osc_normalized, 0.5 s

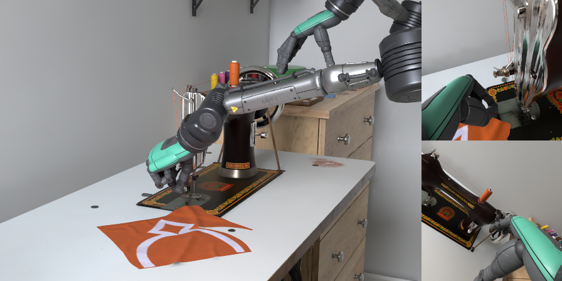R 546 56 243, 0 0 -100, 100 0 0, 96, tips 15 -12 123, 21 106 124, 4 106 125, -13 107 122, -28 104 102. L 696 385 43, 5 -41 -91, -99 -11 0, 0, tips 15 -42 123, 17 -50 125, 7 -45 63, -10 -43 57, -22 -42 51. Camera 126 1478 399, 41 -89 -21, -91 -42 1

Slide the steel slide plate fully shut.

[0.000, 0.001, 0.000, 0.000, 0.000, 0.000, -1.00, 0.000, 0.000, 0.000, 0.000, 0.000, 0.000, 0.000, 0.000, 0.000, 0.000, 0.000, 0.000, 0.000, 0.000, 0.000, -0.398, 0.271, 0.402, 0.000, 0.000, 0.000, -0.48, -0.018, 0.421, 0.033, -0.032, -0.443, 0.035, -0.001, 0.009, 0.060, 0.004, 0.008, 0.031, 0.006, 0.012, 0.045]
